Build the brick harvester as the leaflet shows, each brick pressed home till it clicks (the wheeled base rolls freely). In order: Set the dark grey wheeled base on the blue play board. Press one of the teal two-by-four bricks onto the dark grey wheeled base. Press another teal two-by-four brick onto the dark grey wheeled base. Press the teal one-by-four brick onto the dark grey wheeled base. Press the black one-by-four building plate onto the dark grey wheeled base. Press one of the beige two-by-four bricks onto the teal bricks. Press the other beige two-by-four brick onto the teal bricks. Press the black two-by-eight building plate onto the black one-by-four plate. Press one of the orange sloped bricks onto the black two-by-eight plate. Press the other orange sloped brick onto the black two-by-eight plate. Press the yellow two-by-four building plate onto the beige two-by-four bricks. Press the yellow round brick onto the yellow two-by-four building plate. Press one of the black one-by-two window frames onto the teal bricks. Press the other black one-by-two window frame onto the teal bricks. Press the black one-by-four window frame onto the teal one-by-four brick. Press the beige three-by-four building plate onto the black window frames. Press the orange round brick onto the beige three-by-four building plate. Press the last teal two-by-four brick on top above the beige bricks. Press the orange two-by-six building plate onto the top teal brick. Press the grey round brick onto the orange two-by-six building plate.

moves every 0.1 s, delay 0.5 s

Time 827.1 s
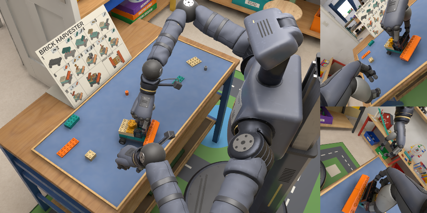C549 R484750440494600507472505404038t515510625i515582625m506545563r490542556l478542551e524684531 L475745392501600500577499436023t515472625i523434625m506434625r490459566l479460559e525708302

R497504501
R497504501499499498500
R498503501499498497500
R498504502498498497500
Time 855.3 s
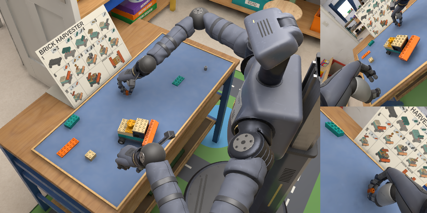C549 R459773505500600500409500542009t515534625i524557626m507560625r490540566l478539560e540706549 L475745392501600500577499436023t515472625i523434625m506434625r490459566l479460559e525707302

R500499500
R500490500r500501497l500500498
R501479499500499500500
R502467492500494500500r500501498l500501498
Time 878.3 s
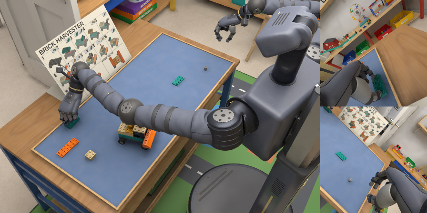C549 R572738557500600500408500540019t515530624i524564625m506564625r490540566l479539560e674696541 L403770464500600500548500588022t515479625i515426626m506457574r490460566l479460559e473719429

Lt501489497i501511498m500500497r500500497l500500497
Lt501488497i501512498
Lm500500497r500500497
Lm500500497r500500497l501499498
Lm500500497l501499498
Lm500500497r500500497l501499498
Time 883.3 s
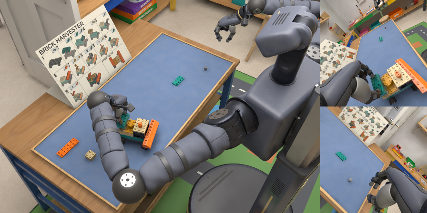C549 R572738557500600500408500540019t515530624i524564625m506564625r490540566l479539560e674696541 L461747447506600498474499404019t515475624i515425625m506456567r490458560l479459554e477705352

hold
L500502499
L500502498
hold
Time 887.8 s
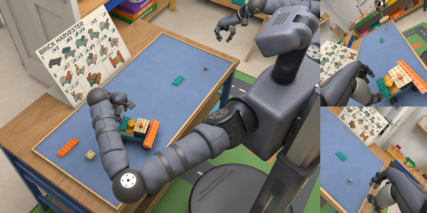C549 R572738557500600500408500540019t515530624i524564625m506564625r490540566l479539560e674696541 L462742446506600498474499403028t515483625i515423625m506456575r490459565l478461560e477704352

L471506508498473501500e498498501
L462507510499464502500
L458508510499459502500
L457509510498456502500
L457508508498455503500
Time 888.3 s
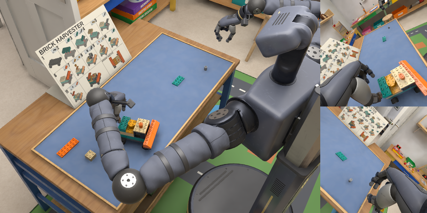C549 R572738557500600500408500540019t515530624i524564625m506564625r490540566l479539560e674696541 L459743447506600498483499402028t515483625i515423625m506456575r490460566l478461560e477704352

L459508505499455503500
L463508501499455503500
L466508498499455502500
L470508494499455502500
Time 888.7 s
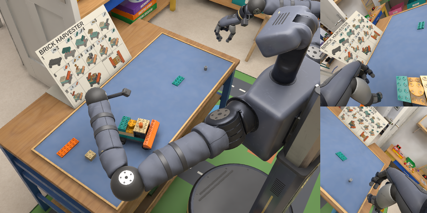C549 R572738557500600500408500540019t515530624i524564625m506564625r490540566l479539560e674696541 L442746451506600498537496407028t515483625i515423625m506456575r490460566l478461560e476705354

L473509490498455502500
L478508484498454502500e493506527
L482508480499454502500
L484508477499455502500
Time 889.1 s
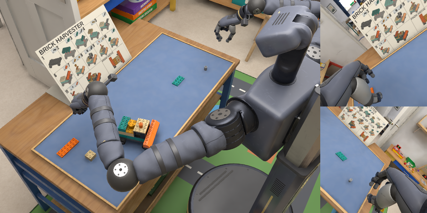C549 R572738557500600500408500540019t515530624i524564625m506564625r490540566l479539560e674696541 L425749453504600499587497451028t515483625i515423625m506456575r490460566l478461560e472710363

L486510475499456501500
L488513476499459501500
L490516480499464501500
L494520488499478500500
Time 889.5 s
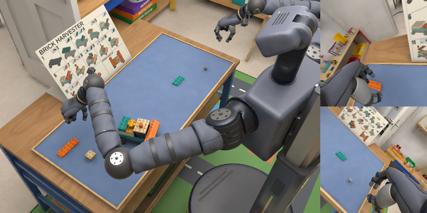C549 R572738557500600500408500540019t515530624i524564625m506564625r490540566l479539560e674696541 L414752447502600500598498518028t515483625i515423625m506456575r490460566l478461560e468714376

L499521496
L501514499
Le499497499
hold
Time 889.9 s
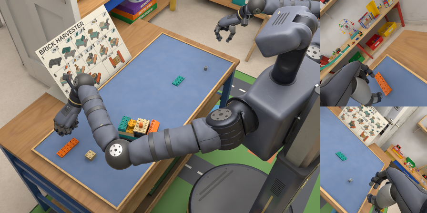C549 R572738557500600500408500540019t515530624i524564625m506564625r490540566l479539560e674696541 L408755438500600500573500569028t515483625i515423625m506456575r490460566l478461560e467718386

hold
L499508500501500500500
L499515500
L500518500
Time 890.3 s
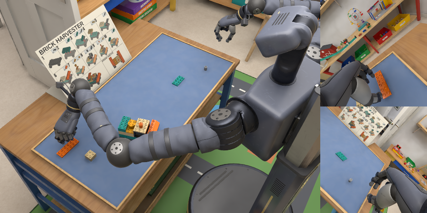C549 R572738557500600500408500540019t515530624i524564625m506564625r490540566l479539560e674696541 L407763435500600500558500581028t515483625i515424625m506456575r490460566l478461560e467721389

L500518500
L500516500
L500513500
L500508500
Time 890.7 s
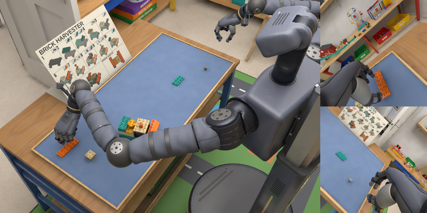C549 R572738557500600500408500540019t515530624i524564625m506564625r490540566l479539560e674696541 L407765435500600500558500581028t515483625i515423625m506456575r490460566l478461560e467721389

hold
hold
Lt500496500i500504500
Lt500495500i500505500
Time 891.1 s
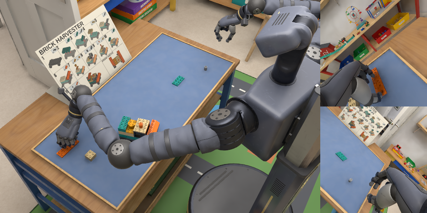C549 R572738557500600500408500540019t515530624i524564625m506564625r490540566l479539560e674696541 L407772435500600500558500581028t515483625i515423625m506456575r490460566l478461560e468723389

Lt500495500i500505500
Lt500495500i500506500
Lt500495500i500501500
Lt500495500
Lt500498499i500504499
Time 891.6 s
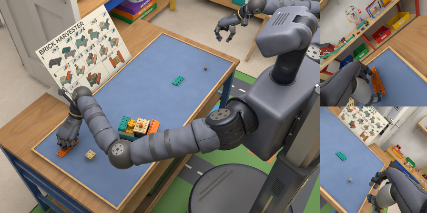C549 R572738557500600500408500540019t515530624i524564625m506564625r490540566l479539560e674696541 L407773435500600500558500581026t515482625i515424626m506456575r490460566l478461560e468724389

Lt501494498i501509498m500500498r500500499l501500499
Lt501490498i502514498m500500497r500500497l501500497
Lt500491498i501512498m500500497
Lt500490498i501512498m500500497r500500497l501500497
Lt500491498i501511498m500500497r500500497l501500497
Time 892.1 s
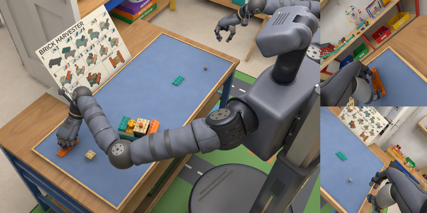C549 R572738557500600500408500540019t515530624i524564625m506564625r490540566l479539560e674696541 L407773435500600500558500581021t515477625i515425626m506456575r490460566l478461560e468724389

Lm500500497
Lt500490498i501512498m500500497r500500497l500500498
Lm500500497r500500497l500500498
L500500500m500500497l500500498
L501491500m500500497r500499498l500499498
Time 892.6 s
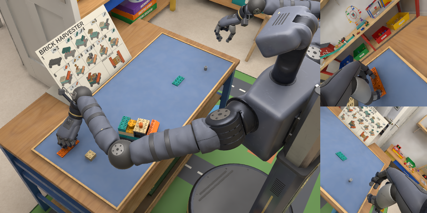C549 R572738557500600500408500540019t515530624i524564625m506564625r490540566l479539560e674696541 L407773435500600500558500581020t515477624i515427626m506456571r490460563l479461557e468724389

L501479501500501500500
L502466504500507500500t500493498i501509498m500499498l500499499
L505460508500515500500t500495499i501506499m500499500r499498500l500499500
L509468515500528500500m500500501r499499501l500500501e498483483
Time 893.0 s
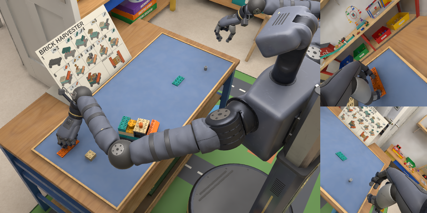C549 R572738557500600500408500540019t515530624i524564625m506564625r490540566l479539560e674696541 L407773435500600500558500581020t515477624i515427626m506456567r490460559l479461554e468724389

L512481522500539500500m500500503
L514490524500543500500r500500502l500500502
L515493524500544499500t501493499i501507499m500500501r500500501l500500501
L517493522500544499500t501492499i501508499l501500500
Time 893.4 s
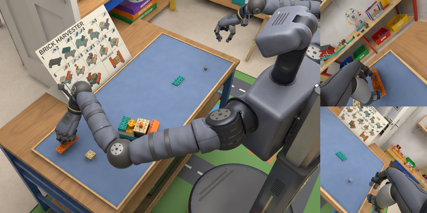C549 R572738557500600500408500540019t515530624i524564625m506564625r490540566l479539560e674696541 L407764436500600500562500579020t515477624i515428626m506456564r491459557l479460552e467721388

L519493518501544500500t501491498i501509498m500500498r500500498l501500499
L523493513501544500500t500490498i501510498r500499498l500499498
L527493509501544500500t500489498i501511498m500499497r500499498
L532492505501544499500r500499498l500499498
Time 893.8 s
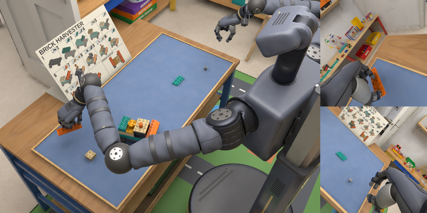C549 R572738557500600500408500540019t515530624i524564625m506564625r490540566l479539560e674696541 L412753445500600500593500536021t515478624i515428626m506456566r490458559l478459553e467716380

L536493500501544499500
L539493496501545500500
L542493492500545499500
L544492489500544499500
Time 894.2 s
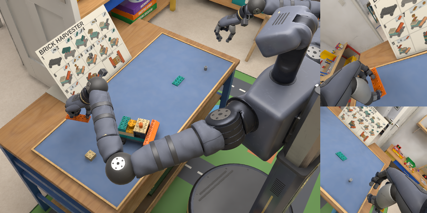C549 R572738557500600500408500540019t515530624i524564625m506564625r490540566l479539560e674696541 L421750453500600499595500470021t515478624i515428626m506456565r490458558l478459553e470713369

L545493488501543499500
L542495489501541499500
L536498490500535499500
L523508494499521498500
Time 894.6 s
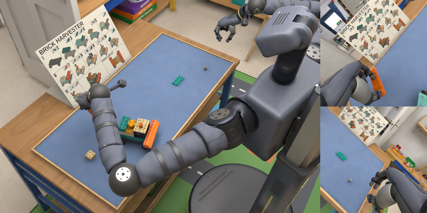C549 R572738557500600500408500540019t515530624i524564625m506564625r490540566l479539560e674696541 L434746454500600499562500422021t515478624i515428626m506455563r490457556l478458551e474708357

L508515498499508498500
L501512499500502499500t500491498i501510498
Lt501494499i501506499l500500501
Lt501495499i501505499m500501502r500501502l501501502
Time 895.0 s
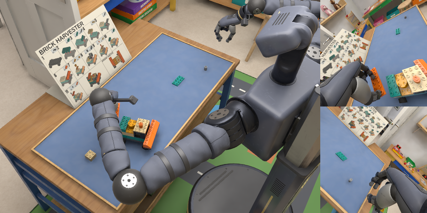C549 R572738557500600500408500540019t515530624i524564625m506564625r490540566l479539560e674696541 L456742449499600500493500400021t515478624i515428626m506455563r490457556l478458551e478703351

L500501500m500501503r500501503
L500502500500500499500t500495499m500501503l501501502
L500502500499500498500m500500502
L501503501498499497500
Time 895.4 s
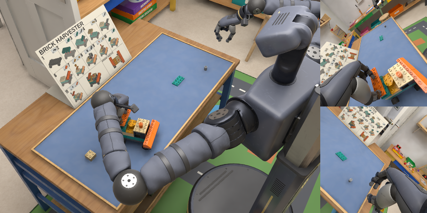C549 R572738557500600500408500540019t515530624i524564625m506564625r490540566l479539560e674696541 L461746447500600500473500404021t515478624i515428626m506455563r490457556l478458551e478703350

L501503501
L500503500
L500503499
hold
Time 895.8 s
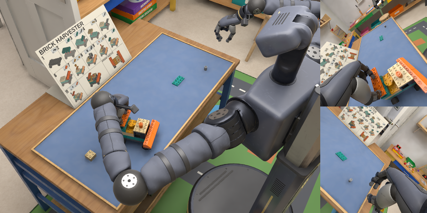C549 R572738557500600500408500540019t515530624i524564625m506564625r490540566l479539560e674696541 L462746447500600500474500404021t515478624i515428626m506456566r490458559l479459553e478703350

L500503500
L500505500
L501505500
L502504500
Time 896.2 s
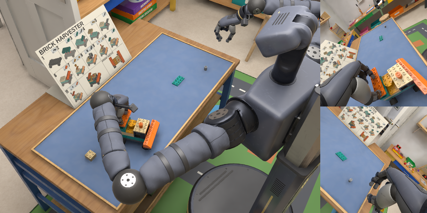C549 R572738557500600500408500540019t515530624i524564625m506564625r490540566l479539560e674696541 L462747447503600498474499403021t515478624i515428626m506456567r490458559l479459554e478704351

L502503500
hold
L500502499
L500503498
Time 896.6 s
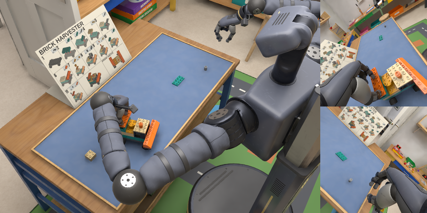C549 R572738557500600500408500540019t515530624i524564625m506564625r490540566l479539560e674696541 L462748447503600498474499403021t515478624i515428626m506456567r490458559l479459554e478704351

hold
Lt500494499i500507499r500500501
L499503500t500493499i501508499r499500500
L500504501t500492498i501509498m500500499r500500499l500500499
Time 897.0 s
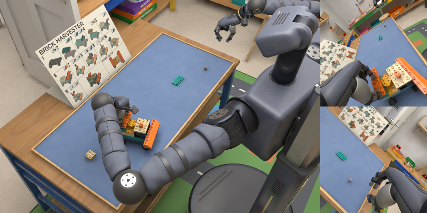C549 R572738557500600500408500540019t515530624i524564625m506564625r490540566l479539560e674696541 L463749447503600498474499403021t515478624i515428626m506456567r490458559l479459554e478704351

L500507501t501491498i502510498m500500498r500499498
L500510500t501489498i502511498m500500497r500499498l500499498
L500512499r500499498
L500515499i501510498m500499498
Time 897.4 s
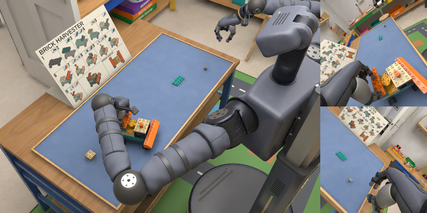C549 R572738557500600500408500540019t515530624i524564625m506564625r490540566l479539560e674696541 L463749447503600498474499403021t515478624i515428626m506456567r490458559l479459554e478704351

L499517499l500500499
L499519499
L500521499
L500523499
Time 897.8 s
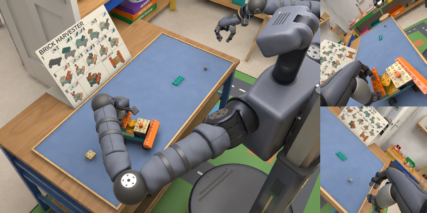C549 R572738557500600500408500540019t515530624i524564625m506564625r490540566l479539560e674696541 L462750447503600499475500403021t515479624i515429625m506456565r490458558l478459552e478704351

hold
hold
L499519498
L499514498
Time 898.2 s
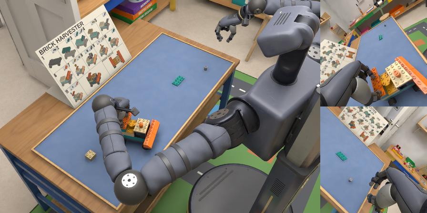C549 R572738557500600500408500540019t515530624i524564625m506564625r490540566l479539560e674695541 L462751447502600499475500403022t515479624i515429625m506455563r490457557l478458551e478704351

L499508499
L499504499
L500503499
hold
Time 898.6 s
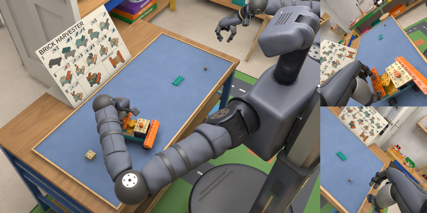C549 R573738557499600500408499540019t515530624i524564625m506564625r490540566l479539560e674696541 L463751447502600499475500403022t515480624i515430625m506455563r490457557l478458551e478705351

hold
hold
hold
hold
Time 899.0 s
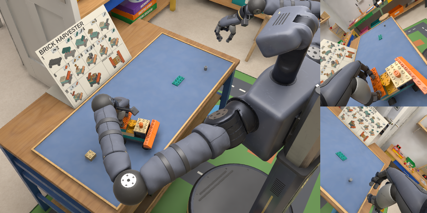C549 R572738557500600500408500540019t515530624i524564625m506564625r490540566l479539560e674696541 L462751447503600498474499403022t515479624i515429625m506455563r490457557l478458551e478705351

R501496492 Lr500500499
R501491481 L500502500t500492499i501507499m500501502r500501501l500501501
R502490466 Lt500499500i500500499m500502507r500502504l500501503
R503492453 Lt500504500i500496500m500501507r500501506l501503506
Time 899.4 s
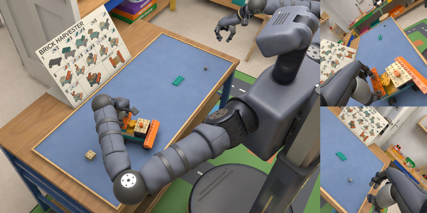C549 R572738557500600500408500540019t515530624i524564625m506564625r490540566l479539560e674696541 L463751447503600498474499403022t515478624i515429625m506455563r490457557l478458551e478704351

R504493444 L500501500t500505500i500495500m500501508r500501505l501502507
R504495442 L500500500i500494501m500500506l501501505
R502497460 L499499500t500504500i500497500r500500502
R500500485 L500498500t500501500r500500502l500500501
